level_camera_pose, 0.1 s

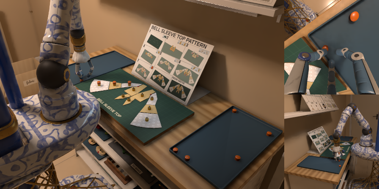R -319 662 1195, 0 100 0, 34 0 94, 28, tips 0 -22 146, 19 11 146, -19 11 146. Base. Camera 693, 0 55 83, 100 0 0
R420665549500600500534500594028t500500500i500500500m500500500 B500500500

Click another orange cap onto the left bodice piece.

R419666550500600500534499594028t500499500m501499500
